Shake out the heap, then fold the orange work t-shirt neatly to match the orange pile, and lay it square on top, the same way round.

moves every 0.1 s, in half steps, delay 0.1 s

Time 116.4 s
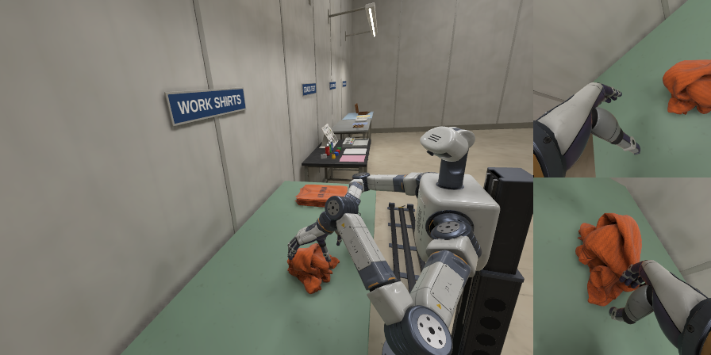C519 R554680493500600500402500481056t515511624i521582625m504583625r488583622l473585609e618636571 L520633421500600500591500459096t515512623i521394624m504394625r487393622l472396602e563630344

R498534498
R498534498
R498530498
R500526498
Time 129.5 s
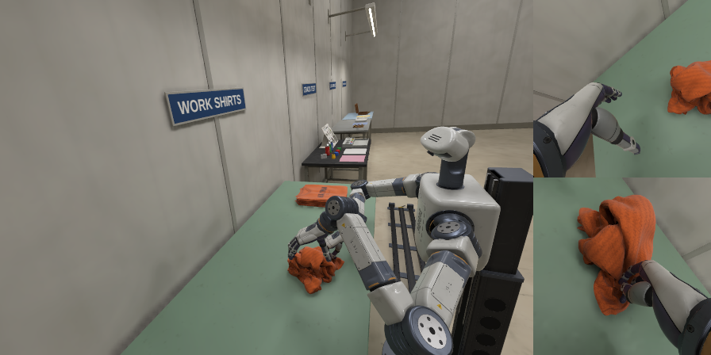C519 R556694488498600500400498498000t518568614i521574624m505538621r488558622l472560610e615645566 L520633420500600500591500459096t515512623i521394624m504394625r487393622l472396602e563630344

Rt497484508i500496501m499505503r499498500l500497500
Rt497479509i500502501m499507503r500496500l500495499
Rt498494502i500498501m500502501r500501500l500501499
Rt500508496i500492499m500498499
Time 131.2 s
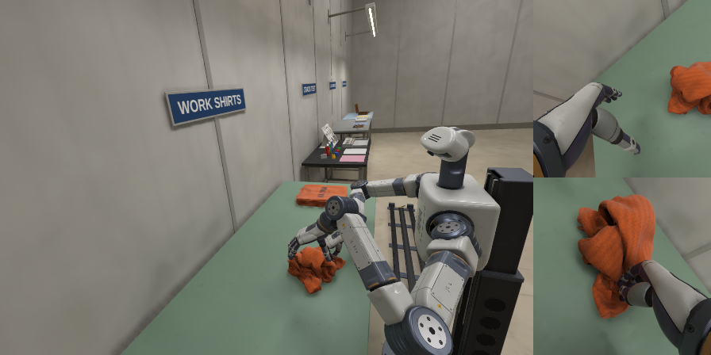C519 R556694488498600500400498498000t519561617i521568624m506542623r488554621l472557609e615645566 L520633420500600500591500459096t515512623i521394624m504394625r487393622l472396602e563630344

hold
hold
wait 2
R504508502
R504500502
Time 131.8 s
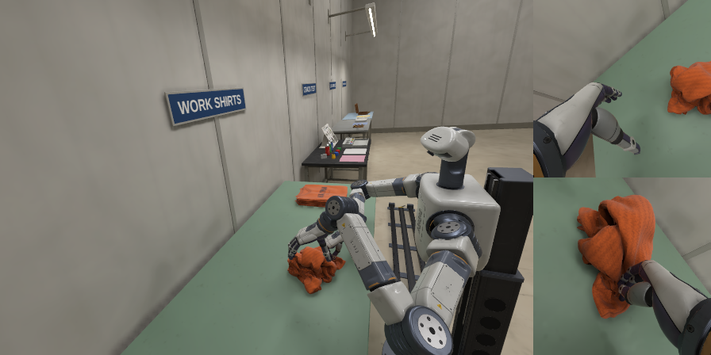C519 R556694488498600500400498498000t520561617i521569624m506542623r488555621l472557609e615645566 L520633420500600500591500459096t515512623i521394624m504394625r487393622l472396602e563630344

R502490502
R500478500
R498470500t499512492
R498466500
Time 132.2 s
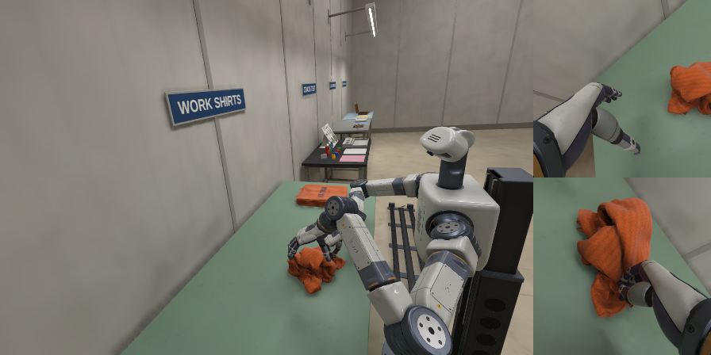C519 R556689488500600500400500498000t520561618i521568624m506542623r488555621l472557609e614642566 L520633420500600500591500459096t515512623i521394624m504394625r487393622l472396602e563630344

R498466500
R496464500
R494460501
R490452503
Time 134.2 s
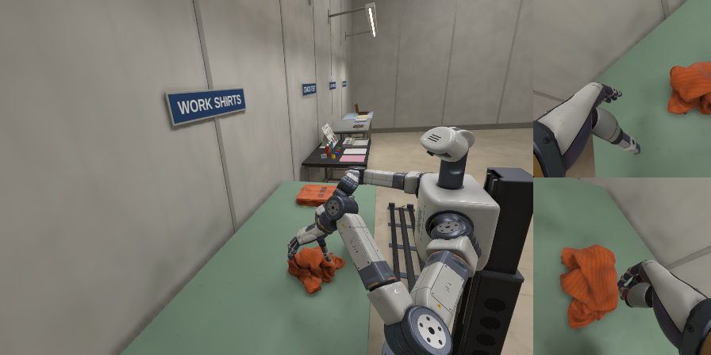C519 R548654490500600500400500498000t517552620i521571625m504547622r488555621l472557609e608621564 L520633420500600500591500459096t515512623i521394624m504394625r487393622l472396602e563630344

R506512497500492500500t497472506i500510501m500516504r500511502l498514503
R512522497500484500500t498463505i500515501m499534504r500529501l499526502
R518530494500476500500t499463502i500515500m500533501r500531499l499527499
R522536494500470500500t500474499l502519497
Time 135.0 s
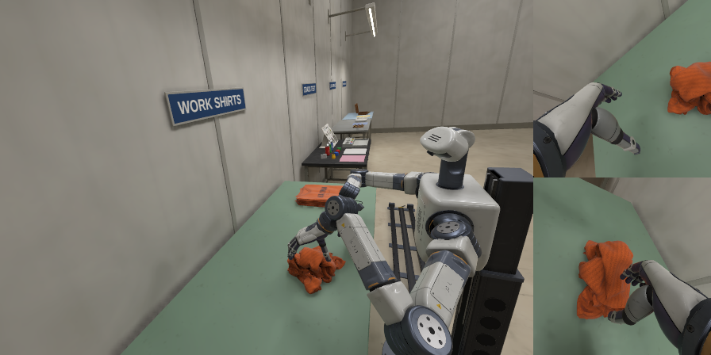C519 R555666487500600501407500464071t515504624i521590626m504590625r487590621l473589609e615629570 L520633420500600500591500459096t515512623i521394624m504394625r487393622l472396602e563630344

R522536494498470500500
R522536494498470500500
R522538494500470498500
R522538494500470498500
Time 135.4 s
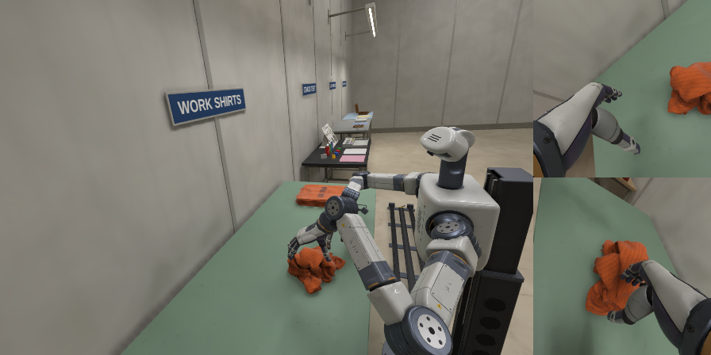C519 R559673486500600500415500447071t515504624i521590626m504590625r487590621l473589609e619633572 L520633421500600500591500459096t515512623i521394624m504394625r487393622l472396602e563630344

R522538494500470500500
R520536494500470500500
R520536494500474500500
R512534497500482500500
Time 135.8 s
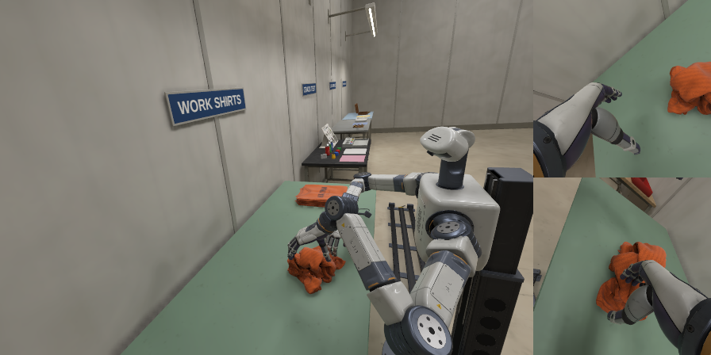C519 R563680485500600500428500431071t515504624i521590626m504590625r487590621l473589609e622636573 L520633420500600500591500459096t515512623i521394624m504394625r487393622l472396602e563630344

R506532497
R502530500
R500528500
R500528500
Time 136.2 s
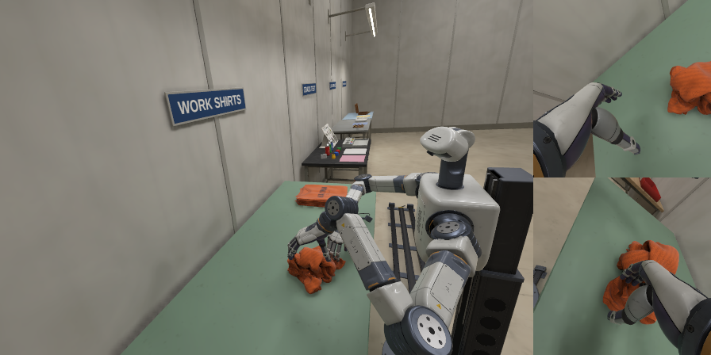C519 R564687485500600500430500428071t515504624i521590626m504590625r487590621l473589609e623640573 L520633420500600500591500459096t515512623i521394624m504394625r487393622l472396602e563630344

R500528500
R500526500
R500524500
R500520500
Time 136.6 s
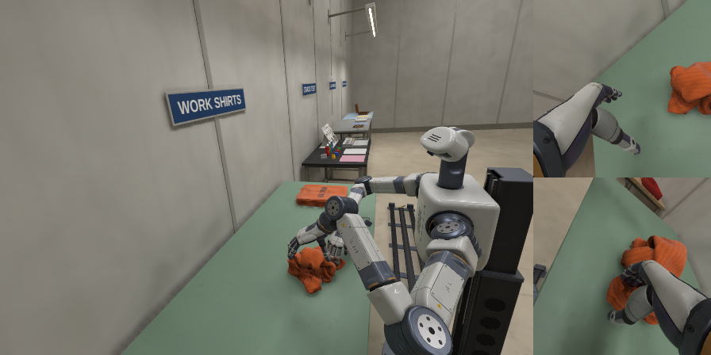C519 R564692485500600500430500428071t515504624i521590626m504590625r487590621l473589609e623643573 L520633421500600500591500459096t515512623i521394624m504394625r487393622l472396602e563630344

R500516500
R500514500
R500512500
R500508500
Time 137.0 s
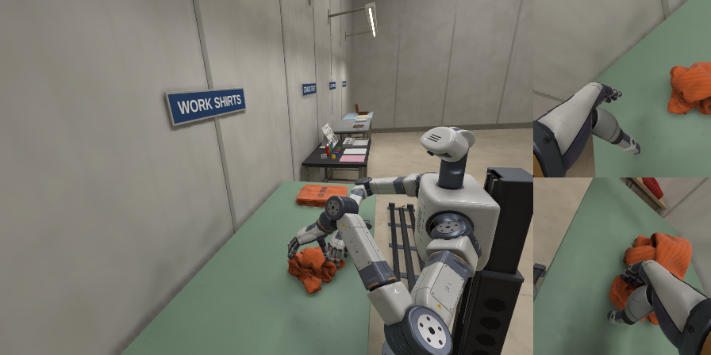C519 R564694485499600500430500428071t515504624i521590626m504590625r488590621l473589609e624644573 L520633420500600500591500459096t515512623i521394624m504394625r487393622l472396602e563630344

hold
hold
hold
R500506502494500503500t500505500i500497500m500495500r500494500l499497500
R502506502489498509500l499497500
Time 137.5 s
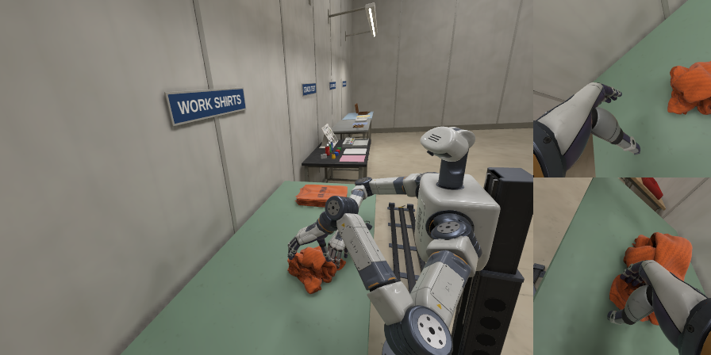C519 R564694485498600499430498428069t515505624i521589626m504589625r488589621l473587610e625645573 L520633420500600500591500459096t515512623i521394624m504394625r487393622l472396602e563630344

R502506504485500511500t500505500i500497500m500495500r500494500l499498500
R502504504487500511500t500505500i500497500m500495500r500495500l500502499
R502504502493500507500i500497500m500495500r500495500l499503498
R500506500496500504500t500505500i500496500m500495500r500495500l499505498
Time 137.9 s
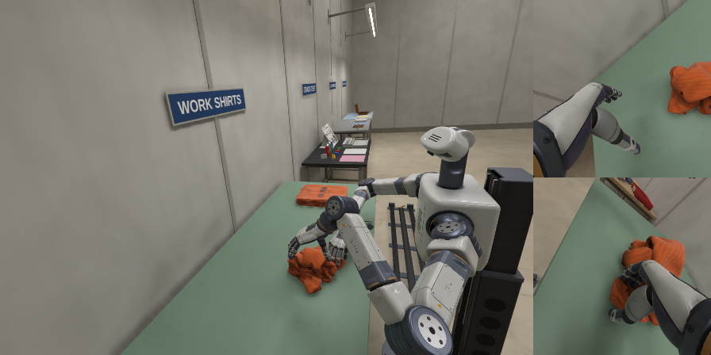C519 R564694485491599491431487429059t515509624i521585626m504582625r488582621l473582611e630647575 L520633421500600500591500459096t515512623i521394624m504394625r487393622l472396602e563630344

Rt500505500i500496500m500495500r500495500l499508498
R500508500i500496500m500495500r500495500
Rt500506500i500496500m500495500r500495500
Rt500501500i500495500m500495500r500496500
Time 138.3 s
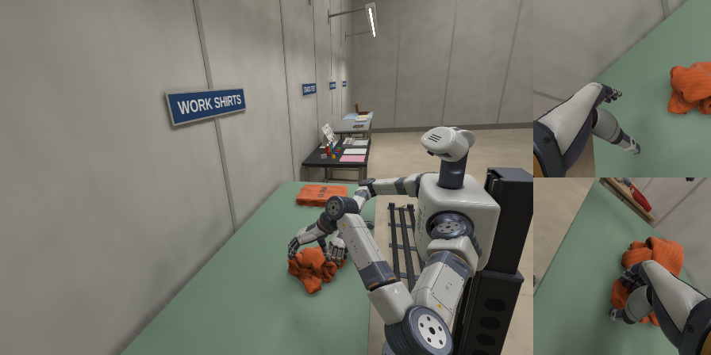C519 R564694485490599491431487429052t515511624i521580626m504575625r488576621l472590609e631647576 L520633420500600500591500459096t515512623i521394624m504394625r487393622l472396602e563630344

R498508500i500495500m500495500r500496500
Ri500494500m500495500r500496500
Ri500494500m500495500r500496500
Ri500494500m500495500r500496500
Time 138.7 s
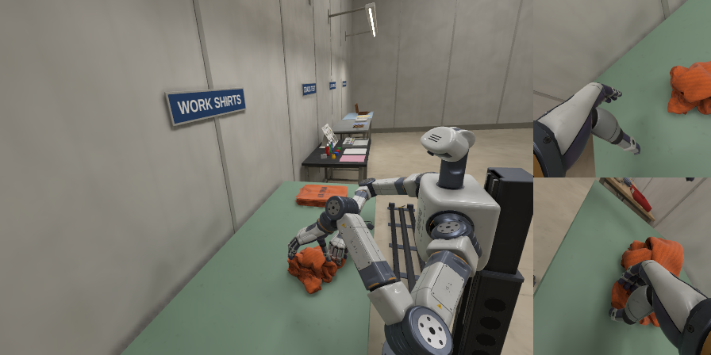C519 R564694485490599491431487429047t515510624i521573626m504570626r488572621l472590609e631647576 L520633420500600500591500459096t515512623i521394624m504394625r487393622l472396602e563630344

Ri500493500m500494500r500496500
Ri500493500m500494500r500496500
Ri500493500m500494500r500496500
R500510500i500493499m500494499r500496500
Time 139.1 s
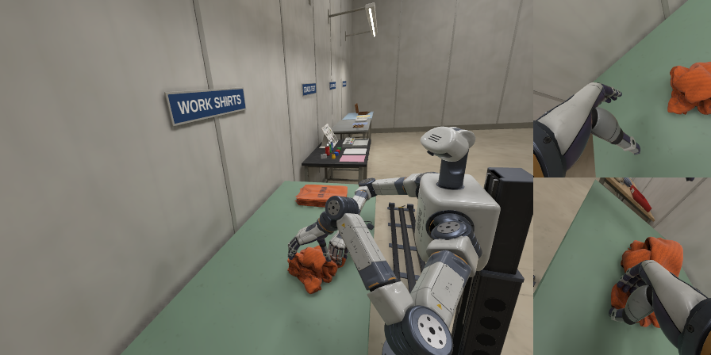C519 R564694485490599491431486429039t515510624i521565626m504563626r488567621l472590609e631647576 L520633420500600500591500459096t515512623i521394624m504394625r487393622l472396602e563630344

Ri500493499m500494499r500496500
Ri500494500m500494500r500496500
Ri500496500r500495500
Ri500495500m500495500r500495500
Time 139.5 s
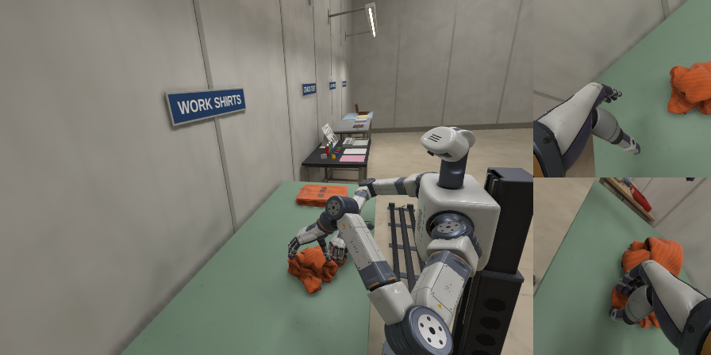C519 R564694485490599491431487429032t515510624i521557626m504556626r488563622l472590609e631647575 L520633420500600500591500459096t515512623i521394624m504394625r487393622l472396602e563630344

Ri500495500m500494500r500495500
Ri500495500m500494500r500495500
Ri500495500m500494500r500495500
Ri500494499m500495499r500494500
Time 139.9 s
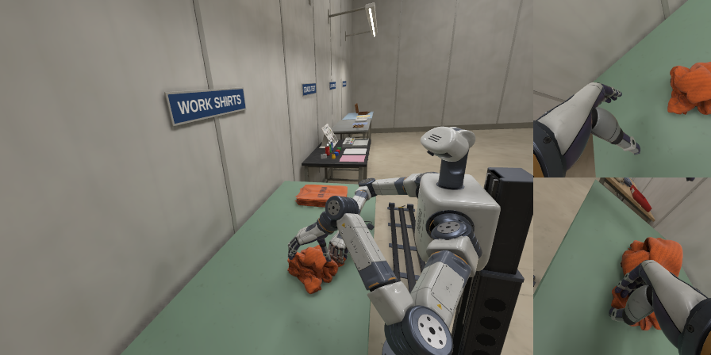C519 R564694485490599491431487429025t515510624i521551626m504549626r488557622l472590609e631647575 L520633420500600500591500459096t515512623i521394624m504394625r487393622l472396602e563630344

Rt500505500i500497499m500499499r500492500
Rt501518499i499493497m500497498r500491499
Rt502531495i499489495m501494497r500493499l500499500
Rt503539490i499487493m501491495
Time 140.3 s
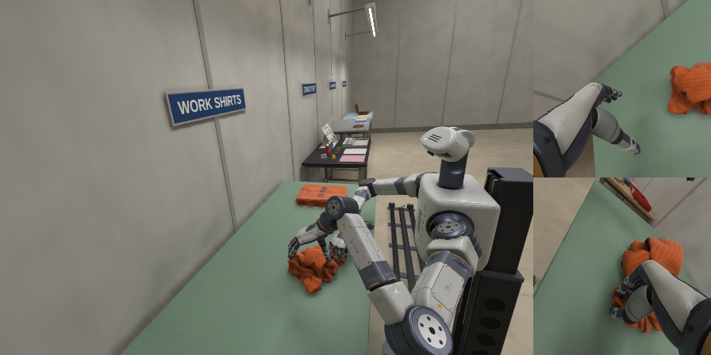C519 R564695485490599491431487429004t515524623i520540622m504545624r487549622l472590609e631647575 L520633420500600500591500459096t515512623i521394624m504394625r487393622l472396602e563630344

Rt503530490i499490494l500499500
R500506502i498489494m500495498l500498501
hold
Rt503527490
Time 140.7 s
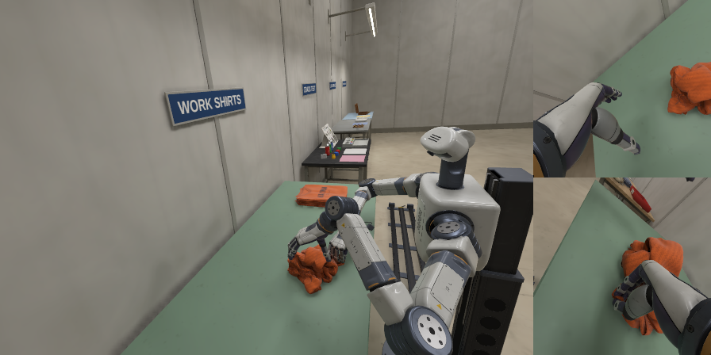C519 R564695485490599490431486429000t516528623i521544623m504543624r487548621l472588610e631648575 L520633420500600500591500459096t515512623i521394624m504394625r487393622l472396602e563630344

R500506502500500498500t503528490l501501500
hold
hold
Rt503529489
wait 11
R498500502
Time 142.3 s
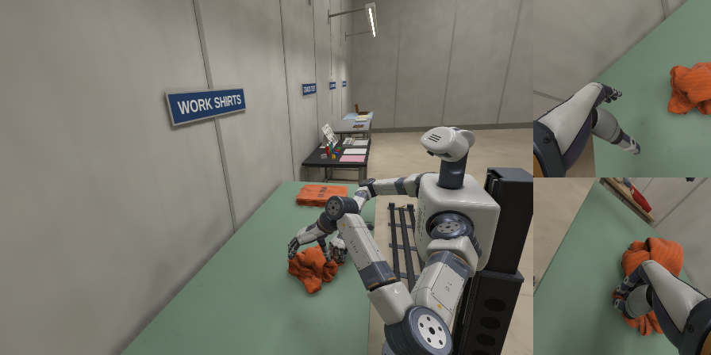C519 R564695485490599490431486429000t516529623i521544623m504543624r488547621l472588610e631648576 L520633420500600500591500459096t515512623i521394624m504394625r487393622l472396602e563630344

R498492502
R496482502
R496472500m501494496
R496468500
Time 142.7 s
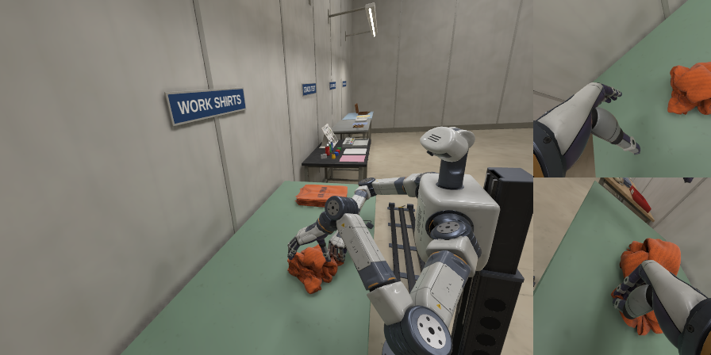C519 R563691485490599490431486429000t516530623i521545624m503543624r488547621l472588610e630646576 L520633421500600500591500459096t515512623i521394624m504394625r487393622l472396602e563630344

R496466502
R496468502m502495497
R496468502
R492460501498506502500
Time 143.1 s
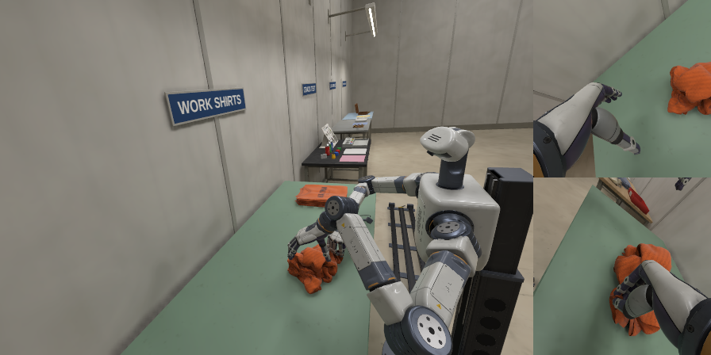C519 R562684485490599490431486429000t516530623i521545624m503543623r488547621l472588610e629642577 L520633421500600500591500459096t515512623i521394624m504394625r487393622l472396602e563630344

R486452501498514502500
R482448502498518504500
R480448502498518504500
R480446500496518504500
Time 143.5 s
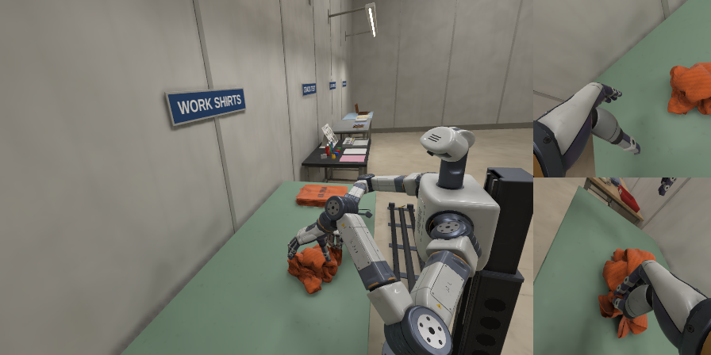C519 R559675486487599490424483437000t516530623i521545624m503543624r488547621l472588610e627639576 L520633420500600500591500459096t515512623i521394624m504394625r487393622l472396602e563630344

R480446500496520504500
R482446502496520504500
R482446502499520506500
R480446502499518506500
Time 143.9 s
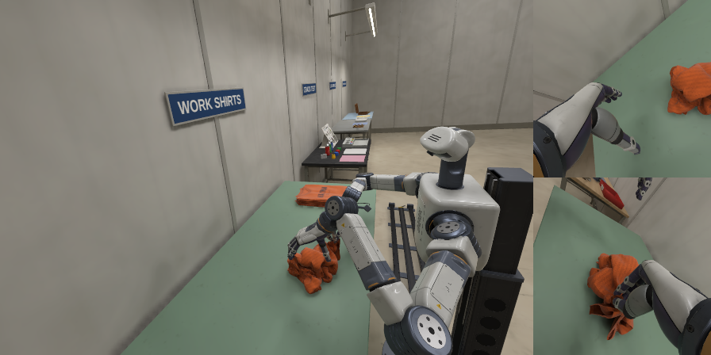C519 R555664486482598490417479448000t516530623i521545624m503543624r488547621l472588610e624635575 L520633421500600500591500459096t515512623i521394624m504394625r487393622l472396602e563630344

R480448500496518504500
R480448502496520504500
R482448502498520504500
R484454501498516504500
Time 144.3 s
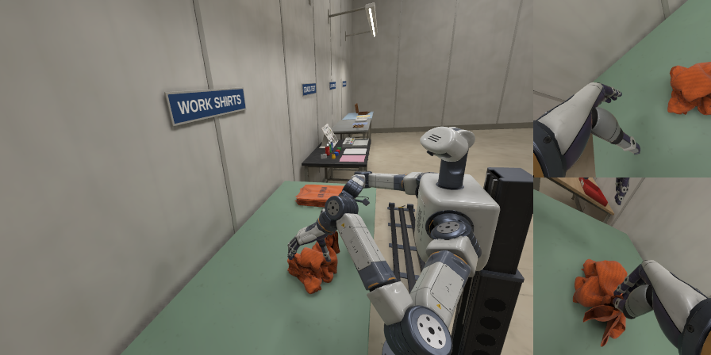C519 R551652486477597491411475462000t515530623i521545624m503543624r488547621l472588610e620631573 L520633421500600500591500459096t515512623i521394624m504394625r487393622l472396602e563630344

R488468499498510502500
R494484501500506502500
R498494500t503527489
hold
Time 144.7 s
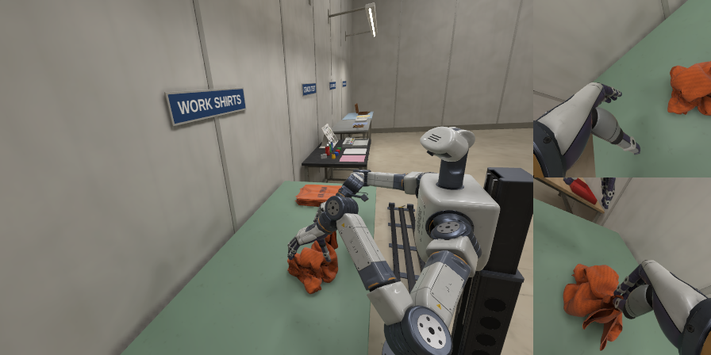C519 R549649486476597491410474465000t515531623i521545624m503543624r488547621l472588610e618629572 L520633421500600500591500459096t515512623i521394624m504394625r487393622l472396602e563630344

R500500500
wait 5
R500498500 L500498500
R500492500e500498500 L500492500e500490500
R500482500e500488500 L500482500e500480500
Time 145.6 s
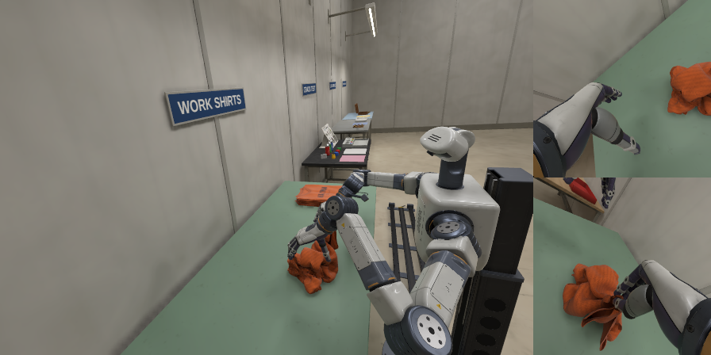C519 R549648486476597491410474465000t515531623i521545624m503543624r488547621l472588610e618629572 L520633421500600500591500459096t515512623i521394624m504394625r487393622l472396602e563630344

R500472500e500474500 L500472500e502470500
R500464500e502464500 L500464500e502464500
R500456500e502456500 L500456500e500454500
R500450500e500450500 L502450500e500450500
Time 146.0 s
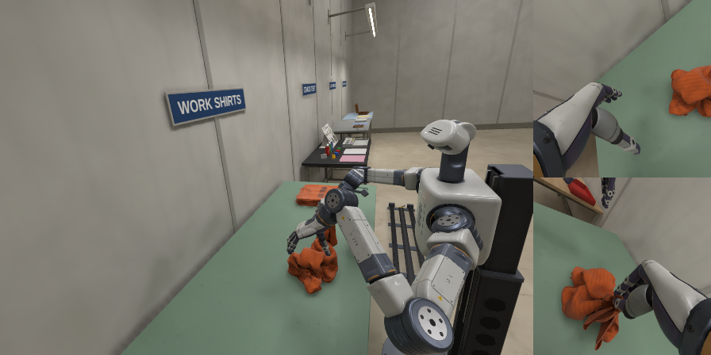C519 R549640486476597491410474465000t515531623i521545624m503543624r488547621l472588610e618622572 L520624421500600500591500459096t515512623i521394624m504394625r487393622l472396602e563622344

R500442500e500444500 L500442500e496448502
R500436500e498442500 L500438500e494446505
R502444500e500448500 L500446500e496450502
R500452500e500452500 L500452500e500454500
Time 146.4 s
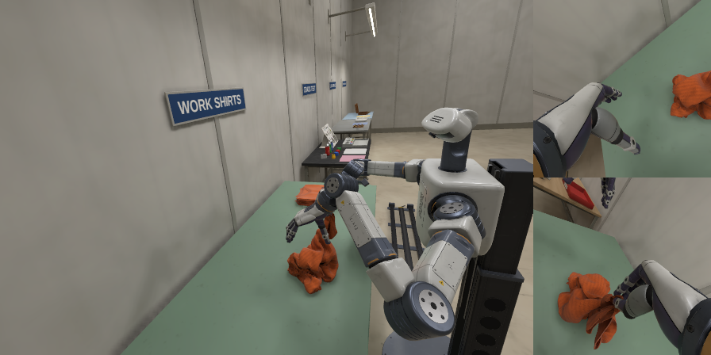C519 R549629486476597491410474465000t515531623i521545624m503543624r488547621l472588610e618611572 L520614420500600500591500459096t515512623i521394624m504394625r487393622l472396602e562612345

R500452500e500452500 L500452500e500454500
R500450500e500450500 L500450500e500452500
R500450500e500450500 L500452500e500450500
R500452500e500452500 L500452500e500452500
